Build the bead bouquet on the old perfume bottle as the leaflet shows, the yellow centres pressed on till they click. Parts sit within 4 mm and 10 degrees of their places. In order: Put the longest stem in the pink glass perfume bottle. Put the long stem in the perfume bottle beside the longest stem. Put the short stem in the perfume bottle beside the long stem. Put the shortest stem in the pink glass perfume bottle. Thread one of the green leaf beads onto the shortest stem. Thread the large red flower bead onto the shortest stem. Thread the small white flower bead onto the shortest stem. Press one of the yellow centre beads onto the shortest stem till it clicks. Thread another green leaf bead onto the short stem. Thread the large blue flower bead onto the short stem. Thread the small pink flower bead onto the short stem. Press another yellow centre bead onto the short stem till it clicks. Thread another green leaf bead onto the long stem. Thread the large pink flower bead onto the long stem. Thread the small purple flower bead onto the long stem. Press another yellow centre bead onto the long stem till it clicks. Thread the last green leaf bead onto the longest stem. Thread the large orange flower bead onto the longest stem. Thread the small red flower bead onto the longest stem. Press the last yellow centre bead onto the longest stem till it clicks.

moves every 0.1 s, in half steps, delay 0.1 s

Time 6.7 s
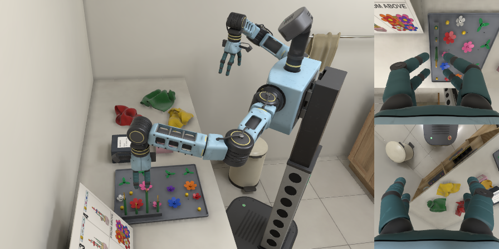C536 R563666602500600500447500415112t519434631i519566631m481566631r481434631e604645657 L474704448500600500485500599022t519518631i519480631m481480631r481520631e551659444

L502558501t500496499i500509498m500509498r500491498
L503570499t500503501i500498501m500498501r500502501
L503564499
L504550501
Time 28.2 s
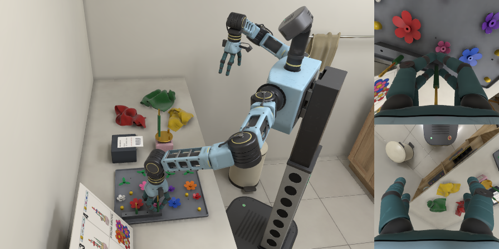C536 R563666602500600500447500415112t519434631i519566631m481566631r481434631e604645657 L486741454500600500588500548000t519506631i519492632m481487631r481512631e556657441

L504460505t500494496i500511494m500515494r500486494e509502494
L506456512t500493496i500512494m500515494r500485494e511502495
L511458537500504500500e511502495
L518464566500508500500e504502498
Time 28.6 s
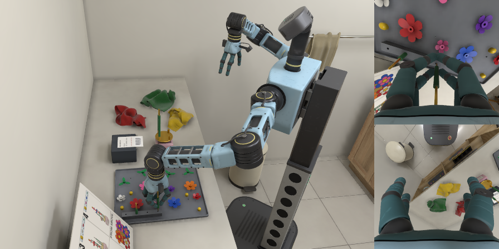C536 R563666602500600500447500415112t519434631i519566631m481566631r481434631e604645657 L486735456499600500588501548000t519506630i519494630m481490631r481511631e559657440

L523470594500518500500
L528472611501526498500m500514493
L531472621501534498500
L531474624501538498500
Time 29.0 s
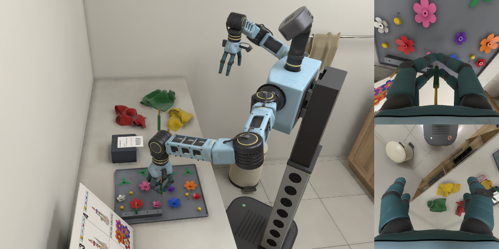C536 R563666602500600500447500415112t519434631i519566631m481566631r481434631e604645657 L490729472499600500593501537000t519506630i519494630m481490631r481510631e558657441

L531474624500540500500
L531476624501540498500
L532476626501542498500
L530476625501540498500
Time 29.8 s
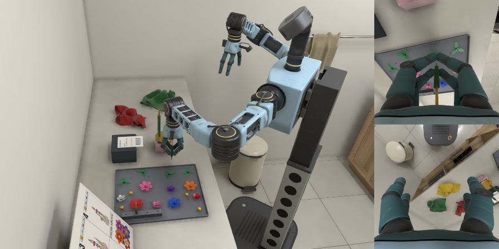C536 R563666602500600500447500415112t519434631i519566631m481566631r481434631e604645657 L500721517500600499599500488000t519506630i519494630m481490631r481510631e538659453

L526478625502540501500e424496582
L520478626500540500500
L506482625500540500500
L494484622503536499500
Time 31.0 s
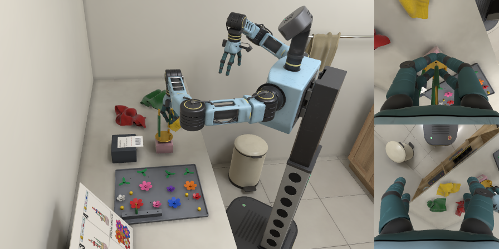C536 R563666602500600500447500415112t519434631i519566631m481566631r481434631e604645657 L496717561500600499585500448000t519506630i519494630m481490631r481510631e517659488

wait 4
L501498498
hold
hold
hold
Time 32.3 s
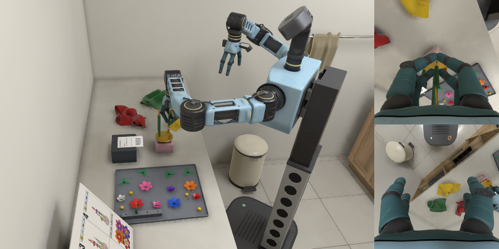C536 R563666602500600500447500415112t519434631i519566631m481566631r481434631e604645657 L496718560500600500585500448000t519506630i519494630m481490631r481510631e517660487

L498512496
L499512497
L503512499
L503512499
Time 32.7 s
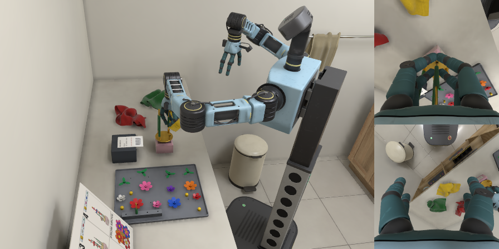C536 R564666602500600500447500415112t519434631i519566631m481566631r481434631e604645657 L495720560500600500585500448000t519506630i519494630m481490631r481510631e517660487

L503498499
hold
hold
hold
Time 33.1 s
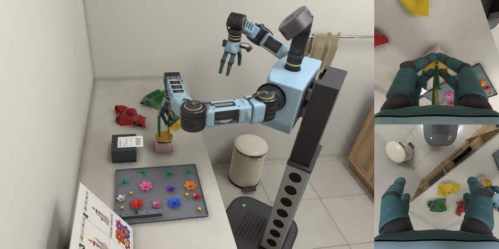C536 R563666602500600500447500415112t519434631i519566631m481566631r481434631e604645657 L495720560500600499585500448000t519506630i519494630m481490631r481510631e517660487

hold
hold
hold
Lt500493497i500512494m500515493r500485493
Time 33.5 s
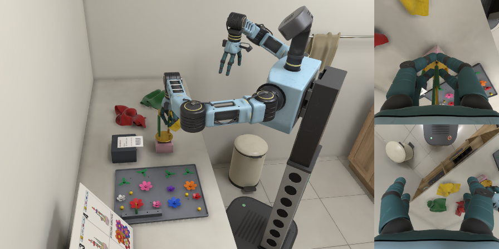C536 R564666602500600500447500415112t519434631i519566631m481566631r481434631e604645657 L495720560500600500585500448000t519506630i519494630m481490631r481510631e517660487

Lt500492496i500513493m500516492r500484492
L503502499
hold
hold
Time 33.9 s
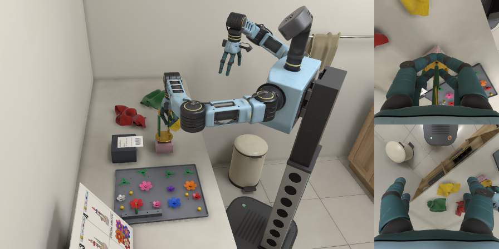C536 R564666602500600500447500415112t519434631i519566631m481566631r481434631e604645657 L495720560500600500585500448000t519505630i519494630m481490631r481510631e517660487

hold
hold
L502498501
hold
L504498501
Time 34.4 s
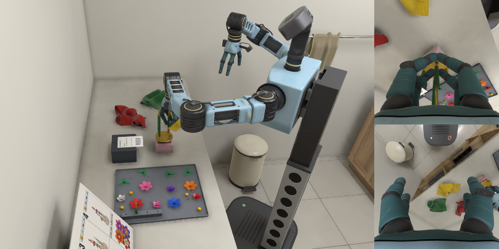C536 R563666602500600500447500415112t519434631i519566631m481566631r481434631e604645657 L495720560500600500585500448000t519505630i519494630m481490631r481510631e517660487

L504496498
hold
L502498497
hold
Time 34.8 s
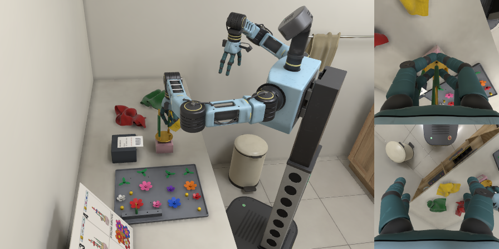C536 R563666602500600500447500415112t519434631i519566631m481566631r481434631e604645657 L495719560500600500585500448000t519505630i519494630m481490631r481510631e517660487

L503502499
L503502499
L503502499
L503504499
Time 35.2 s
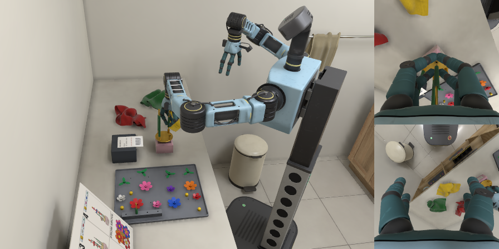C536 R564666602500600500447500415112t519434631i519566631m481566631r481434631e604645657 L495720560500600500585500448000t519505630i519494630m481490631r481510631e517660486

L502502501
Lr500484493
L500500500
L500498500
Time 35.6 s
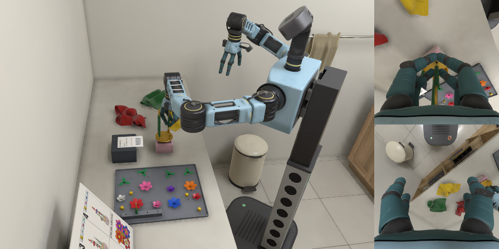C536 R564666602500600500447500415112t519434631i519566631m481566631r481434631e604645657 L495720560500600499585500448000t519505630i519494630m481490631r481510631e517661487

L499498502
L499496502
L502496504
L503498502
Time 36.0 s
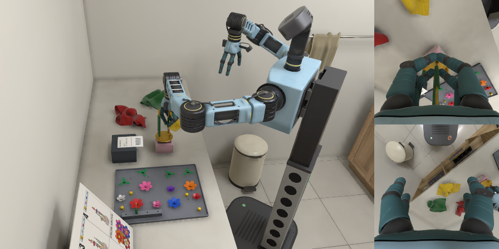C536 R563666602500600500447500415112t519434631i519566631m481566631r481434631e604645657 L495719560500600500585500448000t519505630i519494630m481490631r481510631e517660487

L504500501
L504502501
L503502499
L503504499
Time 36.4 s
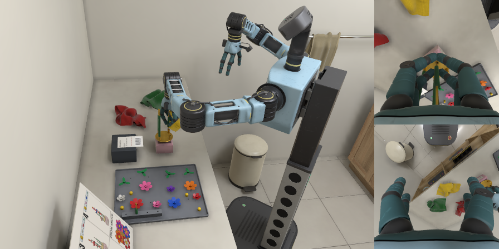C536 R564666602500600500447500415112t519434631i519566631m481566631r481434631e604645657 L495720560500600500585500448000t519505630i519494630m481490631r481510631e517661487

hold
hold
L502500501
L503498502
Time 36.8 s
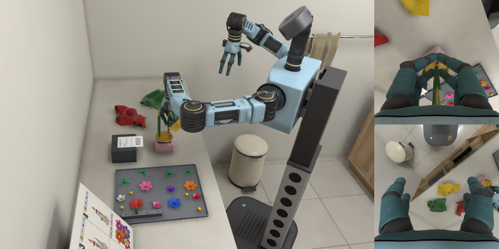C536 R564666602500600500447500415112t519434631i519566631m481566631r481434631e604645657 L495720560500600499585500448000t519505630i519494630m481490630r481510631e517661487

L504498501
L507498500
L506496499
L506498499
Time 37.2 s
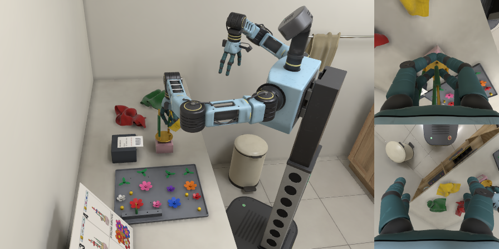C536 R563666602500600500447500415112t519434631i519566631m481566631r481434631e604645657 L496720560500600500585500448000t519505630i519494630m481490630r481510631e517661487

hold
L503502499
L503502499
L503502499
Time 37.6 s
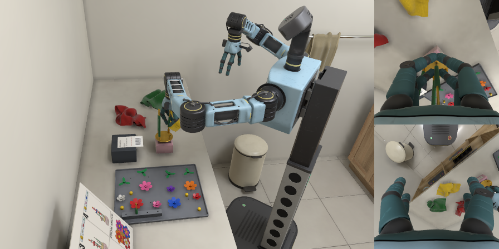C536 R563666602500600500447500415112t519434631i519566631m481566631r481434631e604645657 L496720560500600500585500448000t519505630i519494630m481490630r481510631e517661487

L503502499
L503502499
L502502501
L502502501
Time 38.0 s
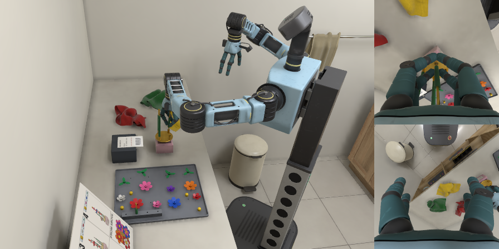C536 R563666602500600500447500415112t519434631i519566631m481566631r481434631e604645657 L496720560500600500585500448000t519505630i519494630m481490630r481510631e517661487

L502502501
L503502499
L503502499
L503502499
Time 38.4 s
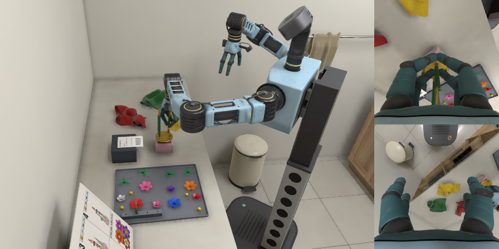C536 R563666602500600500447500415112t519434631i519566631m481566631r481434631e604645657 L496721560500600500585500448000t519505630i519494630m481490630r481510631e517661487

L503502499
L503504499
hold
L503502499
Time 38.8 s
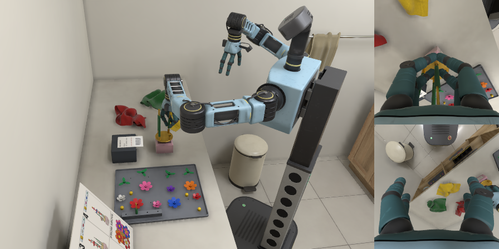C536 R563666602500600500447500415112t519434631i519566631m481566631r481434631e604645657 L496722560500600500585500448000t519505630i519494630m481490630r481510631e517661487

L503502499
L503502499
L503502499
L502502501
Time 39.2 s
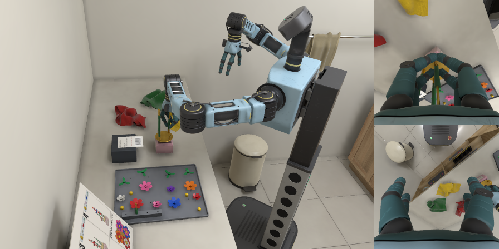C536 R563666602500600500447500415112t519434631i519566631m481566631r481434631e604645657 L496723560500600500585500448000t519505630i519494630m481490630r481510631e517662487

L502502501
L503502499
L503504499
hold
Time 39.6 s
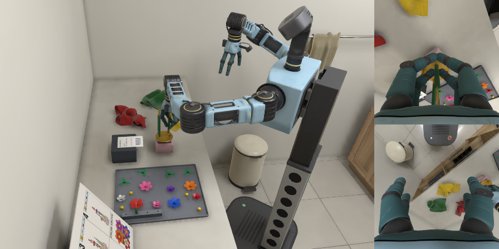C536 R563666602500600500447500415112t519434631i519566631m481566631r481434631e604645657 L496723560500600500585500448000t519505630i519494630m481490630r481510631e517662487

L503502499
L503502499
L503502499
L502502501
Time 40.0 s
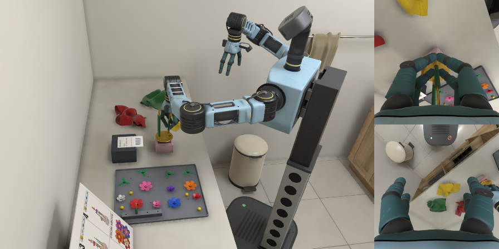C536 R563666602500600500447500415112t519434631i519566631m481566631r481434631e604645657 L496724560500600500585500448000t519505630i519494630m481490630r481510631e517662487

L502502501
L503504499
hold
L503504499
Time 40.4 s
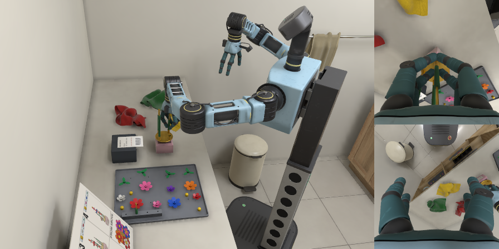C536 R564666602500600500447500415112t519434631i519566631m481566631r481434631e604645657 L496724560500600500585500448000t519505630i519494630m481490630r481510631e517662487

hold
hold
L504502501499500502500
L504502501497500501500
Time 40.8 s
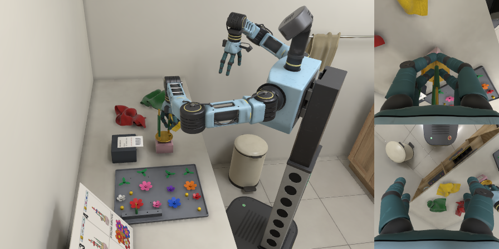C536 R564666602500600500447500415112t519434631i519566631m481566631r481434631e604645657 L496724560499600499585500448000t519505630i519494630m481490630r481510631e517662487

L503502499496500502500
L503498499500500500500
L503498499
hold
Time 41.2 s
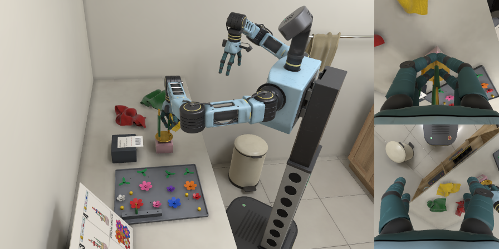C536 R563666602500600500447500415112t519434631i519566631m481566631r481434631e604645657 L496724560499600498585500448000t519505630i519494630m481490630r481510631e517662488

hold
hold
L503498499503500499500
L503496499t500497498i500507496m500510495r500490495
L503486499503500499500t500507501i500495500m500499499r500501499
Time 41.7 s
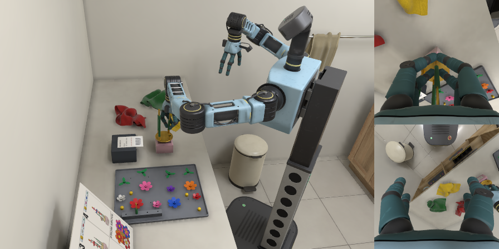C536 R563666602500600500447500415112t519434631i519566631m481566631r481434631e604645657 L496724560499600499585500448000t519506630i519494630m481490630r481510631e517662487

L502472501t500513501i500487501m500491500r500508500
L502456501t500512501i500487501m500490500r500509500
L503446499t500508501m500491501r500508501
L503440499i500495501m500496501
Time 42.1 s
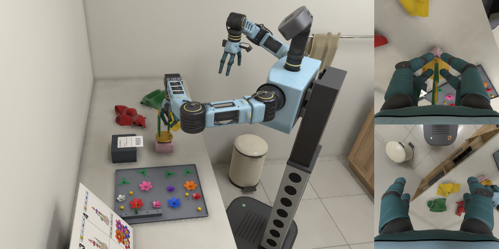C536 R563666602500600500447500415112t519434631i519566631m481566631r481434631e604645657 L496719560500600500585501448018t519518631i519484631m481482630r481517631e517660486

L502438497r500501500
L506434492
L508428481500496500500
L514426461500486500500
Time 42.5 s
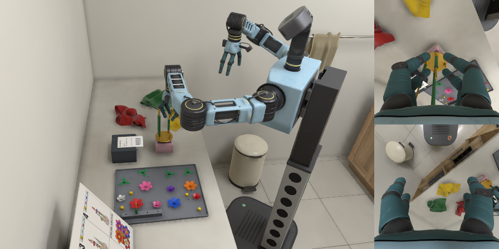C536 R563666602500600500447500415112t519434631i519566631m481566631r481434631e604645657 L496707559499600501585501448023t519520631i519480631m481480631r481520631e518657485

L520428439498476499500
L522442423498466499500
L518458413498460499500
L507480408499456497500
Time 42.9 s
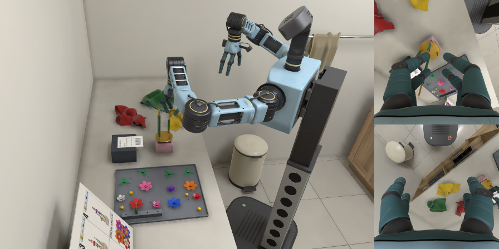C536 R564666602500600500447500415112t519434631i519566631m481566631r481434631e604645657 L499696548499600501592501462023t519520631i519480631m481480631r481519631e522654474

L499496407499456497500
L489510407498454499500
L483518408498454499500
L478524412498454499500
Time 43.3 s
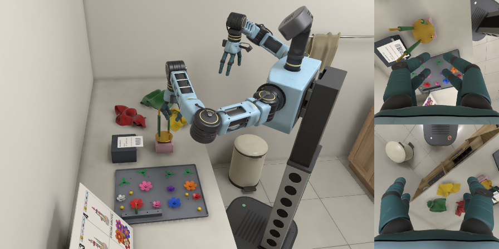C536 R563666602500600500447500415112t519434631i519566631m481566631r481434631e604645657 L498695532500600501599501489023t519520631i519480631m481480631r481519631e530655461

L474526414498456499500
L471526415497456501500
L470526416497456501500
L470526416499454502500
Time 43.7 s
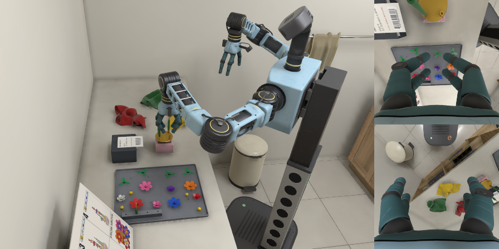C536 R563666602500600500447500415112t519434631i519566631m481566631r481434631e604645657 L493700516500600500599500517023t519520631i519480631m481480631r481519631e538657453

L469526418500454500500
L467528417500454500500
L467528417499456502500
L467528417499456502500
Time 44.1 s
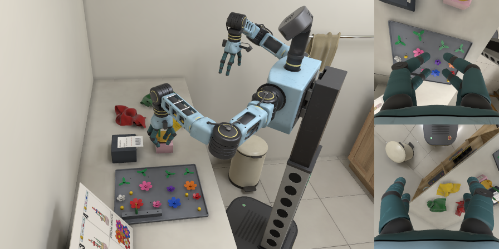C536 R563666602500600500447500415112t519434631i519566631m481566631r481434631e604645657 L486705501501600501590499544023t519520631i519480631m481480631r481519631e543657449

L467526417499456502500
L467528417499456502500
L469528418499456502500
L469530418497456501500
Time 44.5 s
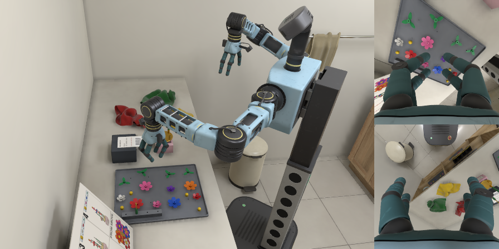C536 R563666602500600500447500415112t519434631i519566631m481566631r481434631e604645657 L480711485500600501574499567023t519520631i519480631m481480631r481519631e547657447

L468528420499456502500
L466530419499454502500
L466530419499454502500
L466532416499456502500
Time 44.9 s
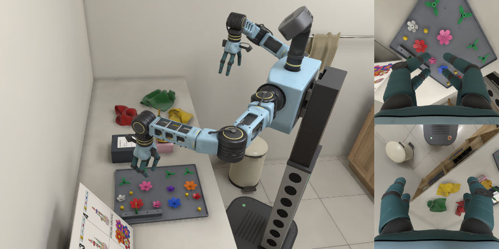C536 R563666602500600500447500415112t519434631i519566631m481566631r481434631e604645657 L473717470500600501552499585023t519520631i519480631m481480631r481519631e546657447

L467534414499460502500
L467536417499468502500
L469536425497478501500
L477530445
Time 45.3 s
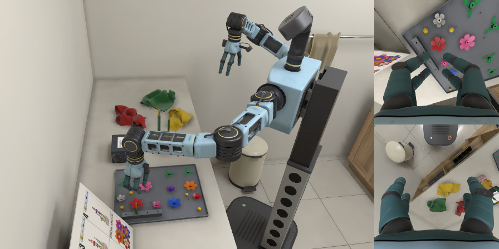C536 R563666602500600500447500415112t519434631i519566631m481566631r481434631e604645657 L467723455501600501530499595023t519520631i519480631m481480631r481519631e542659450

L486520464498496503500
L494510481
hold
hold
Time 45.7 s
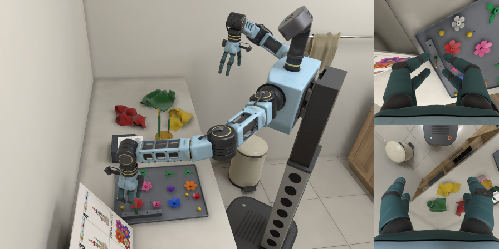C536 R563666602500600500447500415112t519434631i519566631m481566631r481434631e604645657 L464727448500600501527499596023t519520631i519480631m481480631r481519631e540660451

hold
L502498504500500500500
L503502502
L503526502
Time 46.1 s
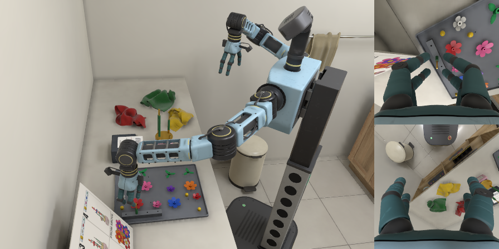C536 R563666602500600500447500415112t519434631i519566631m481566631r481434631e604645657 L464727448500600500527500596023t519520631i519480631m481480631r481519631e540660451

L503552502
L502564504
L503560502
L503548502
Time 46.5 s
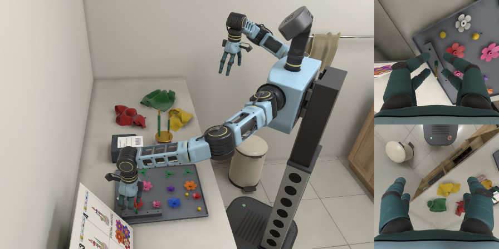C536 R563666602500600500447500415112t519434631i519566631m481566631r481434631e604645657 L464738449500600500527500596023t519520631i519480631m481480631r481519631e538662453

L503532502t500495500i500506500m500506500r500495500
L503516502
Lt500494500i500506500m500506500
L503498499t500494500i500506500m500506500r500495500
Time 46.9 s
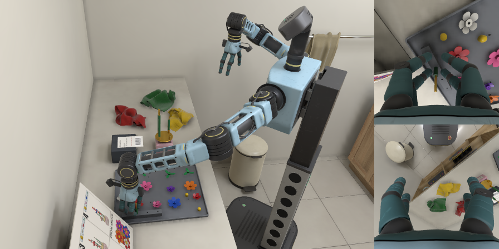C536 R563666602500600500447500415112t519434631i519566631m481566631r481434631e604645657 L464742449500600500527500596013t519515631i519486631m481485631r481515631e537663454

Lt500494500i500506500m500506500r500495500
Lt500494500i500506500m500506500r500495500
Lt500494500i500506500m500503500r500498500
Lt500499499i500502499m500503498r500498499
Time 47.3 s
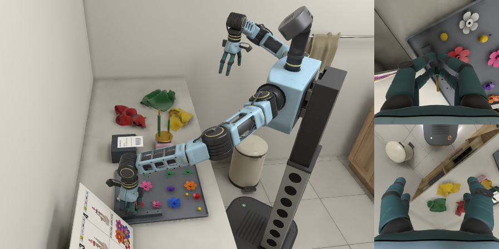C536 R563666602500600500447500415112t519434631i519566631m481566631r481434631e604645657 L464742449500600500527500596000t519507631i519492632m481489632r481512632e537663454

Lt500497498i500506497m500508496r500493497
Lt500495496i500510494m500513494r500488495
Lt500492496i500512493m500515493r500485493
L503488502t500493497i500511494r500486494
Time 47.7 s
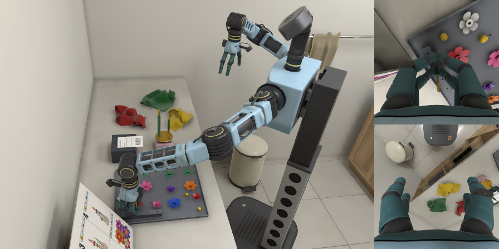C536 R563666602500600500447500415112t519434631i519566631m481566631r481434631e604645657 L464742449500600500527500596000t519506630i519495630m481490631r481511631e537663454

L503474502
L504460505
L508454510
L514456529500494500500
